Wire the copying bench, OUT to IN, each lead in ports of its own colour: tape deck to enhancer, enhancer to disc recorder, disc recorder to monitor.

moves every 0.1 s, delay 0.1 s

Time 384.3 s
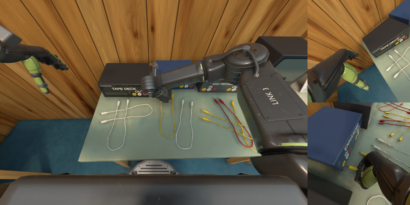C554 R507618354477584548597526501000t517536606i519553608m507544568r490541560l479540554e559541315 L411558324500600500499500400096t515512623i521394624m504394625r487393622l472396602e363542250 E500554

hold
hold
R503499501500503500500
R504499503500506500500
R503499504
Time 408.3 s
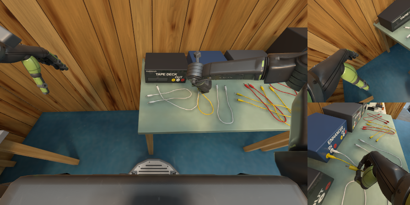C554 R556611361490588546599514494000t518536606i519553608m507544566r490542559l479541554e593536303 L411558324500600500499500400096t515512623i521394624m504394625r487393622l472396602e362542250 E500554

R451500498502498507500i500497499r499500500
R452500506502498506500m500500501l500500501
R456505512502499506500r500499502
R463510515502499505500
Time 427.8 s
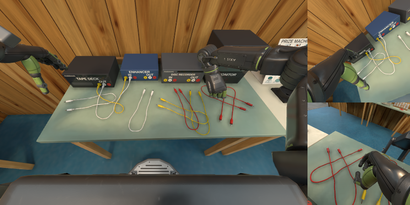C554 R583605344541590515516509402007t518531606i518563608m506544574r490540566l478539559e593536303 L411557324499600500499500400096t515512623i521394624m504394625r487393622l472396602e363542250 E500554

B502482500
B501490500
hold
hold
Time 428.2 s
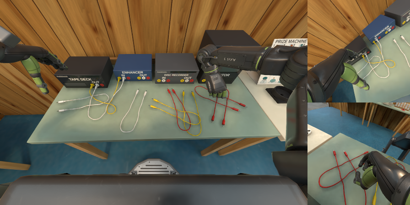C554 R583605344541590515516509402007t518531606i518563608m506544574r490540566l478539559e591536303 L411557324500600500499500400096t515512623i521394624m504394625r487393622l472396602e361542250 E500554

hold
hold
hold
R506500496500504500500
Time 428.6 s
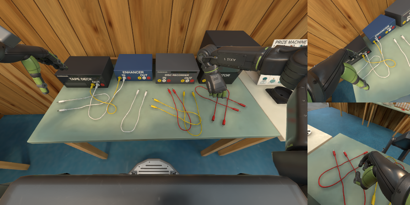C554 R584605344541590515516509402007t518531606i518563608m506544574r490540566l478539559e592536303 L411558324500600500499500400096t515512623i521394624m504394625r487393622l472396602e362542250 E500554

R510500491499508500500
R514501487498511501500
R517501484498514501500
R519501483498515501500
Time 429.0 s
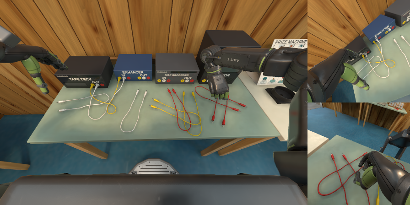C554 R588605340542590507503507400007t518531606i518563608m506544574r490540566l478539559e597537300 L411558324500600500499500400096t515512623i521394624m504394625r487393622l472396602e362542250 E500554

R520502482498516501500
R520502482498517501500
R520501482498517501500
R520501482498516501500
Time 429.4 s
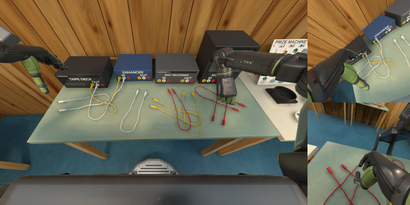C554 R596606332541591494478504403007t518531606i518563608m506544574r490540566l478539559e604539295 L411557324500600500499500400096t515512623i521394624m504394625r487393622l472396602e362542250 E500554

R520503483498516501500
R519507490498515501500
R516510498499514501500
R510512507499509501500
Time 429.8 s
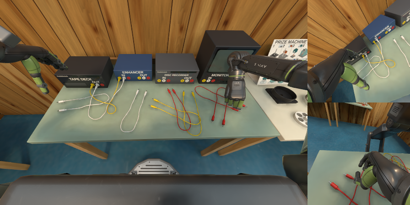C554 R604609326537591482455501411007t518531606i518563608m506544574r490540566l478539559e607542292 L411557324500600501499501400096t515512623i521394624m504394625r487393622l472396602e362542250 E500554

R503512513
R500507509
hold
hold
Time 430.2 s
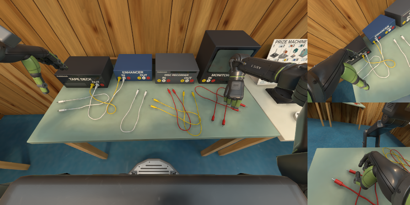C554 R606613330535591479450499413007t518531606i518563608m506544574r490540566l478539559e604545295 L411558324500600500499500400096t515512623i521394624m504394625r487393622l472396602e362542250 E500554

hold
hold
hold
hold
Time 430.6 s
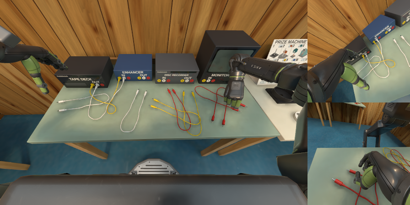C554 R606613330535591480450500413007t518531606i518563608m506544574r490540566l478539559e604545295 L411557324500600501499501400096t515512623i521394624m504394625r487393622l472396602e362542250 E500554

hold
hold
R499499500
hold
hold
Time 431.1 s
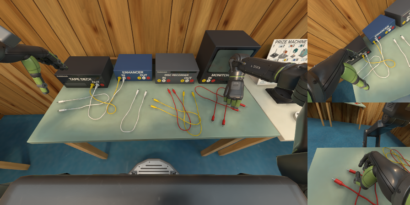C554 R606613330535591480451500413007t518531606i518563608m506544574r490540566l478539559e603545295 L411557324500600500499500400096t515512623i521394624m504394625r487393622l472396602e362542250 E500554

hold
R500507499
R500516500
R500519501
R500518500
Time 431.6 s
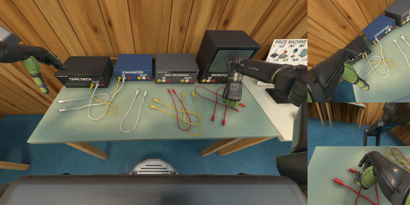C554 R606618330535591480450499413007t518531606i518563608m506544574r490540566l478539559e602548297 L411557324500600500499500400096t515512623i521394624m504394625r487393622l472396602e362542250 E500554

R500514499
R500509499
R500504499
R500501499
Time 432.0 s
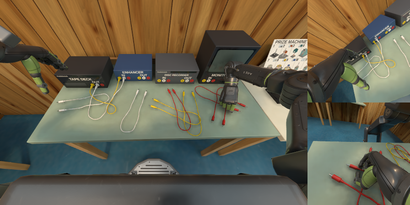C554 R606623331535591480450500413007t518531606i518563608m506544574r490540566l478539559e601551297 L411557324500600500499500400096t515512623i521394624m504394625r487393622l472396602e362542250 E500554

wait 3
Rt499505500i500495500
hold
hold
Ri500495500
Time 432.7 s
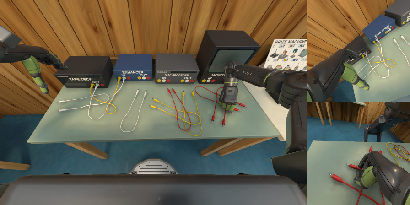C554 R606623331535591480450500413002t518535606i518559608m506544574r490540566l478539559e601551298 L411558324500600500499500400096t515512623i521394624m504394625r487393622l472396602e362542250 E500554

hold
Rt500496501i501496501
Ri501496500
Ri501495500
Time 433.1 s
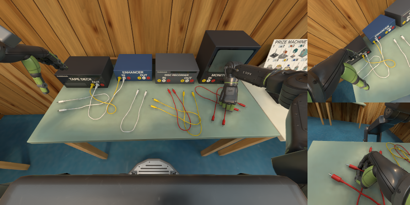C554 R606623331535591480450500413000t518535606i519555608m506544574r490540566l478539559e601551298 L411558324500600500499500400096t515512623i521394624m504394625r487393622l472396602e362542251 E500554

Rt499500500i500499500
Rt500504499i500498498m500500498r500500498l501501499
Rt500506498i500497497m500500497r500500497l501501497
hold
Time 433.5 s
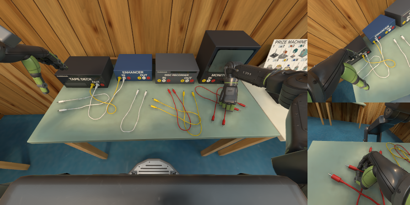C554 R606624331535591480450500413000t518535605i519553607m506544574r490540565l479539559e601551298 L411558324500600500499500400096t515512623i521394624m504394625r487393622l472396602e362542250 E500554

R500498499m500500497r500500497l501500497
R500494498m500500497r500500497l500500498
R500489498i500497499m500500497l500500498
R500485499t500502500i500498500m500500497r500500497l500500498
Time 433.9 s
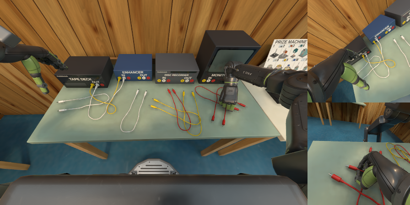C554 R605622330535591480451500413000t518536605i519553607m506544570r491540561l479540555e602550297 L411557324500600500499500400096t515512623i521394624m504394625r487393622l472396602e362542250 E500554

R500487500t500501500i500499500m500500497r499501498l500501498
Rt500502500i500498500l500501499
Rr499501500
Rm500500501r500501501l500500501
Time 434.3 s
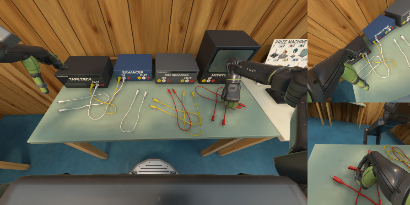C554 R605618331535591480450500413000t518536606i519553608m506544567r490541559l479541553e602548297 L411557324500600501499501400096t515512623i521394624m504394625r487393622l472396602e362542250 E500554

hold
R500493499t500504498i501496498
R500481499t500505498m500500499r500500499l501500499
R498474499501496500500m500500498
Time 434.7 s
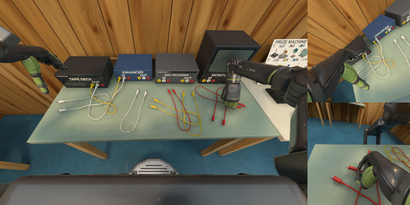C554 R605616331535591480451500413000t518536606i519552608m506544567r490542560l478541554e603546296 L411557324500600500499500400096t515512623i521394624m504394625r487393622l472396602e362542250 E500554

R495473499502490499500r500501498l500500498e504480496
R492476499502485499500
R490480500501483499500m500501499
R490484500501482499500
